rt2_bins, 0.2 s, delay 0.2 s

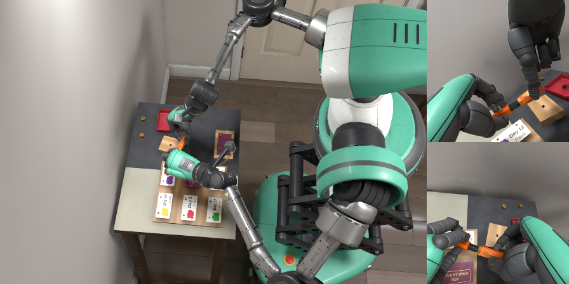R 513 -22 814, -19 30 -94, 85 -43 -30, 4, tips 15 33 124, 16 60 125, 7 44 68, -10 41 61, -21 40 55. L 533 45 796, 36 -37 -85, -87 20 -46, 10, tips 16 -32 125, 25 -58 126, 6 -58 126, -10 -43 57, -21 -39 53. Base. Camera 381 687 1988, 3 -52 -85, -99 -11 4

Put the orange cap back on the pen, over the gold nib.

0 129 132 127 128 128 128 255 128 128 128 128 128 128 128 128 128 128 128 128 128 128 128 128 128 128 128 128 128 255 128 128 128 128 128 128 128 128 128 128 128 128 128 128 128 128 128 128
